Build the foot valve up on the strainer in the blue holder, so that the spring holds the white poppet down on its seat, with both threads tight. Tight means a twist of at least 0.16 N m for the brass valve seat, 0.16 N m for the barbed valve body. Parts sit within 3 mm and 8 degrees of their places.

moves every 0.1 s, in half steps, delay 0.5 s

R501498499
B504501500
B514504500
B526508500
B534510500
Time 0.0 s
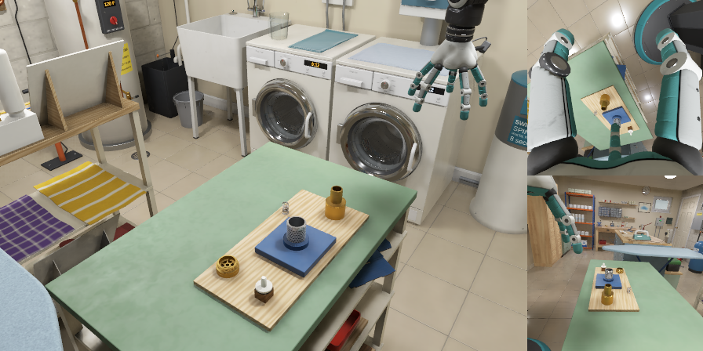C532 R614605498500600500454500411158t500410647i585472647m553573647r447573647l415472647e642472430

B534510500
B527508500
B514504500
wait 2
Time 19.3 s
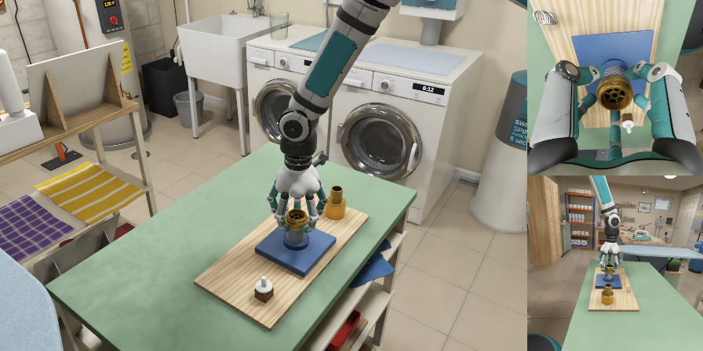C532 R520658447500600500492500400063t500460647i537488647m523532647r477532646l463488647e569508427

R503498500500518500500t500506500i495502500m497495500r503496500l505502500
R503498500500532500500t500502500i498501500m499499500r500499500l501500500
R503500500500562500500t500505498i493502497m496495497r503495498l506502497
R503500500500588500500t500509496i488504495m492490495r506491496l512503495
R503500500500600500500t500511495i485505493m490487493r509488494l515504493
R503498500501602501500i486505494l515504494
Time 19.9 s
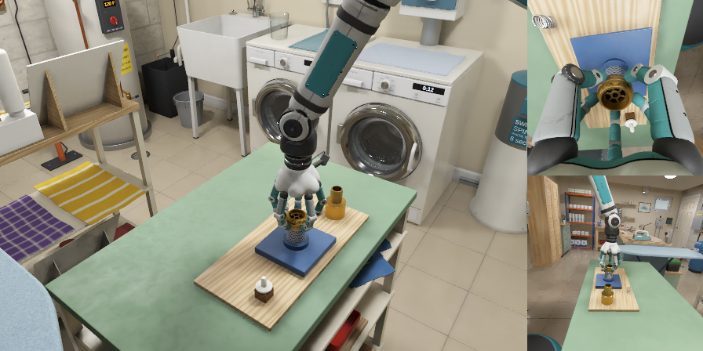C532 R519657448500600500485500401052t500467647i532489647m520528647r480528647l467490647e569508427

R503498500501602501500m491488494
R501498501500602500500r508489495
R501498501499602501500
R501498501499602501500
R501498501500602500500
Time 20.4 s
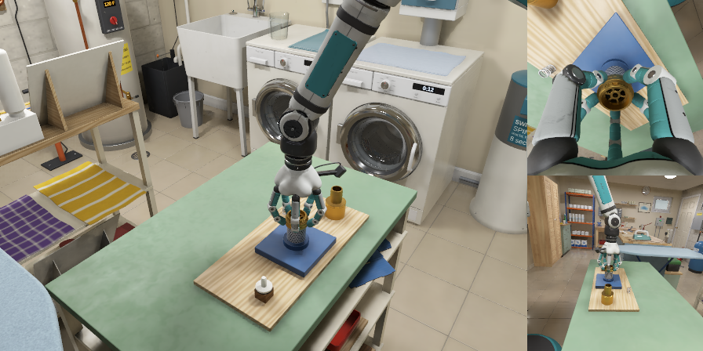C532 R520658448500600500424500435049t500468647i531490646m519527647r481527646l469490646e569508427

R501498501500602500500
R501498501501602501500
R503498503501602501500
R503498500500602500500
R503498500500602500500
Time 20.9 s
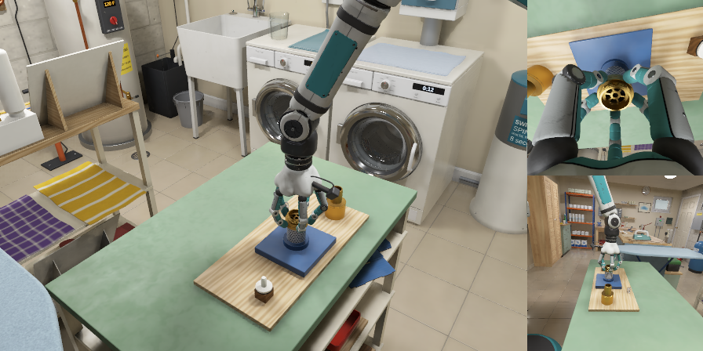C532 R520658447500600500403500526049t500468647i531490646m519527646r481527646l469490646e569508427

R503498500500602500500
R504498502500602500500
R504498502500602500500m492487494l514504495
R504498502500602500500
R504498502500602500500
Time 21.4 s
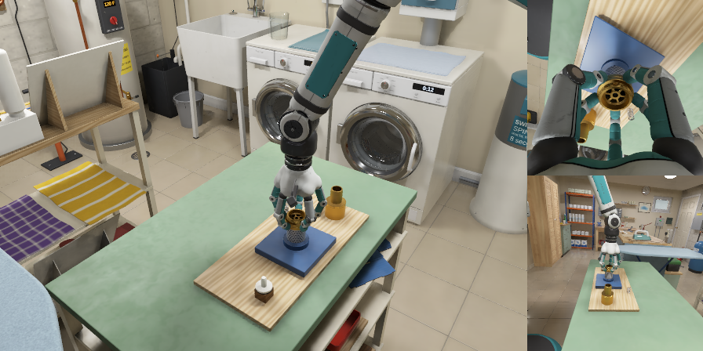C532 R519658447500600500466500594049t500468647i531490646m519527646r481526646l469490646e569508427

R503498500500602500500
R503498500500602500500
R503498500500602500500
R504498502500602500500
R504498502500594500500
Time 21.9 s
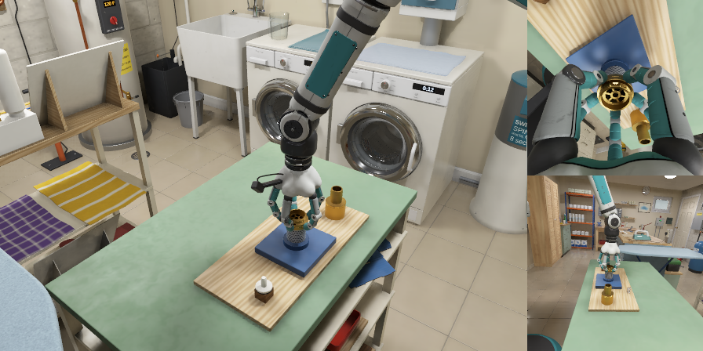C532 R519658448500600500550500587049t500468647i531490646m519527646r481526646l469490647e569508427

R503498500500560500500
hold
hold
hold
Rt500505498i493503497m496494497r504494497l507502497
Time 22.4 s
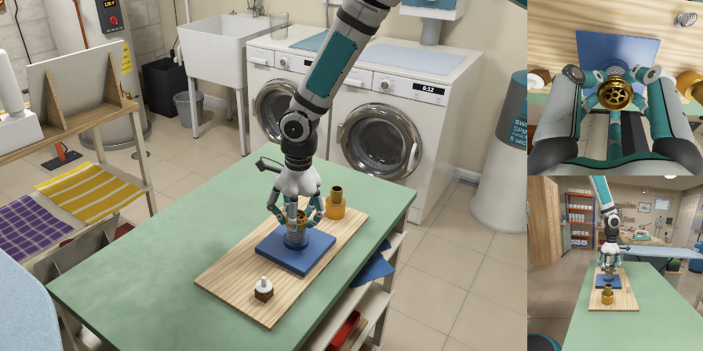C532 R519658448499600500600501508049t500468647i531490646m519526646r481526646l469490647e569508427

R503498500499498499500t500499500i499500500m500499500r501500500l501500500
R504498502500496500500i501500500m500501500r500501500l499500500
R504498502500494500500m500501500r499501500
R503498500500486500500t500500499m501501500l499500500
R503500500500474500500t500499500i501500500r499501500
R503498500500444500500t500495500i505498500m503503500r497504500l496499500
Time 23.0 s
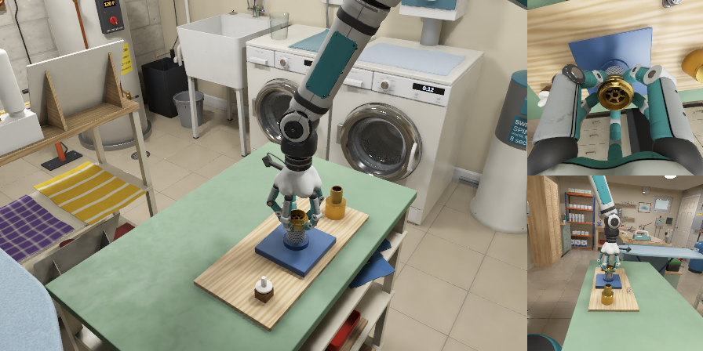C532 R519658448500600500598500482050t500468647i531489647m520527647r481526646l468490647e569508427

R503498500500412500500t500494500i506498500m503504500r497504500l495498500
R501498501500398500500i504499500m502503500l496499500
R501498501500398500500t500498500
R501498501499398501500t500501500
R503498500499396501500t500501500
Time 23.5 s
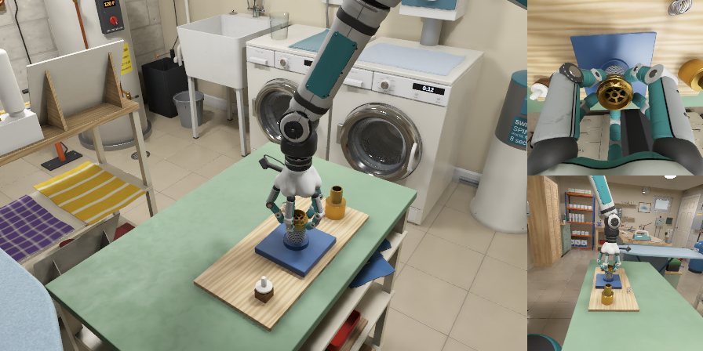C532 R520658448500600500600500499054t500465647i533489647m521528647r480528646l467489647e569508427

R504498502500396500500
R503498500500398500500
R501498501500398500500
R501498501500396500500
R503498500500396500500
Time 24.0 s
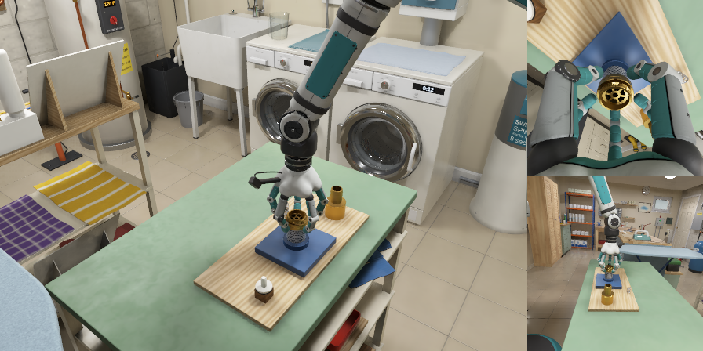C532 R519658448500600500559500581063t500460647i538488647m523532647r477532646l462488647e569508427

R503498500500398500500
R503498500500398500500
R501498501500398500500
R501498501500396500500
R503498500500396500500
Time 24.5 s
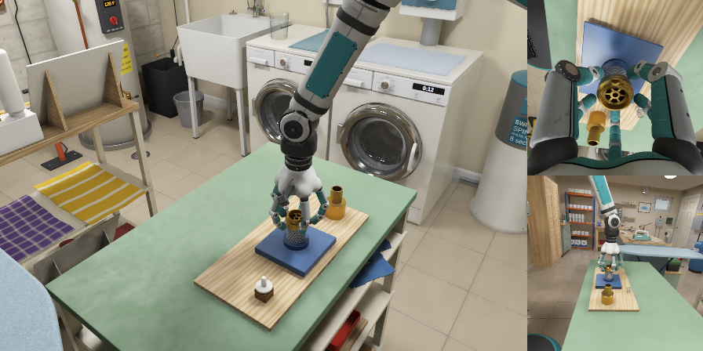C532 R520658448500600500465500594063t500461647i538488647m523532647r477532646l462488647e569508427

R503498500500398500500
R503498500500398500500
R501498501500396500500
R503498500500396500500
R503498500500398500500
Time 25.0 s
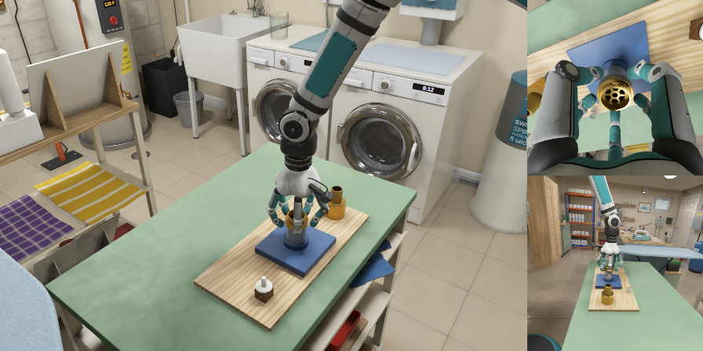C532 R519658448500600500403500524063t500461647i538488647m523532647r477532646l462488647e569508427

R503498500500398500500
R501498501500396500500
R503498503500404500500
R504498502500440500500
R503498500
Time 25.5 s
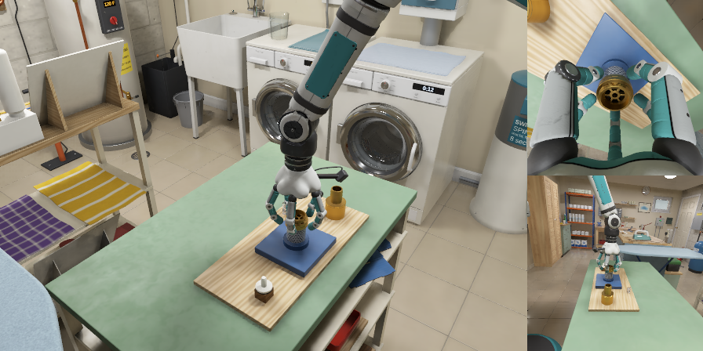C532 R520658447500600500426500433063t500461647i538488647m523532647r477532646l462488647e569508427

hold
hold
Rt500502500i498501500m498498500r501499500l503500500
R503498500499504501500t500505500i495502500m497496500r503496500l506501500
R503498500499508501500t500505500m497496500
